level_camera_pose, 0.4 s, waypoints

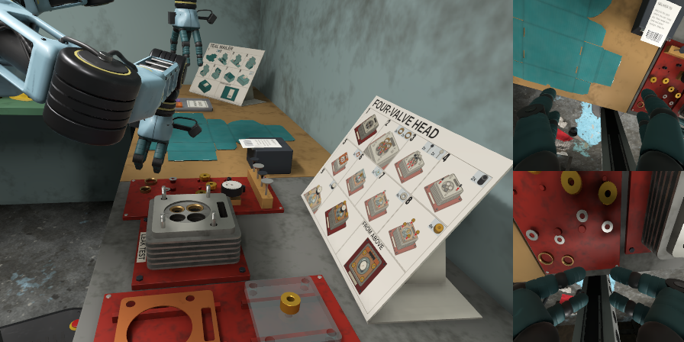R -213 320 731, -20 98 -3, 12 -1 -99, 26, tips 19 -22 109, 19 21 108, -19 21 109, -19 -21 109. L -197 123 1111, 0 100 0, 48 0 -88, 112, tips 19 66 131, 19 -66 131, -19 -66 131, -19 66 131. Base. Camera 1213, 3 38 92, 100 -7 0
R447580433480598497512499401026t500500500i500500500m500500500r500500500 L451531528500600500548500412112t500500500i500500500m500500500r500500500 B500500500

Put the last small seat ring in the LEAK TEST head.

R435593451481598508462500407028t500499500i500501500m500501500r500499500
